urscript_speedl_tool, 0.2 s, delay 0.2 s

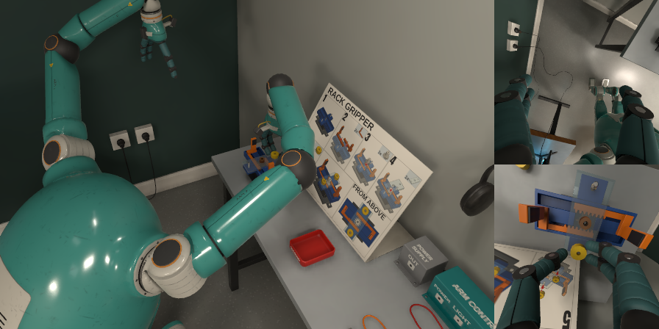R 84 858 985, -1 100 0, -63 -1 77, 26, tips 0 -22 146, 12 21 147, -12 21 147. L -277 676 1200, 0 100 0, 69 0 -72, 126, tips 0 75 145, 12 -74 147, -12 -74 147. Base. Camera 946, 0 68 74, 100 0 0

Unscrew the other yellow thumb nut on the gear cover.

speedl(in_tool([0.005, 0.002, 0.000, 0.03, 0.00, 2.06]), a=5) # right
rq_move(202) # right
set_thumb([0.000, 0.000, 0.000]) # right
set_index([0.000, 0.000, 0.000]) # right
set_middle([0.000, 0.000, 0.000]) # right
speedl(in_tool([0.000, 0.000, 0.000, 0.00, 0.00, 0.00]), a=5) # left
rq_move(0) # left
set_thumb([0.000, 0.000, 0.000]) # left
set_index([0.000, 0.000, 0.000]) # left
set_middle([0.000, 0.000, 0.000]) # left
set_base([0.000, 0.000, 0.00])
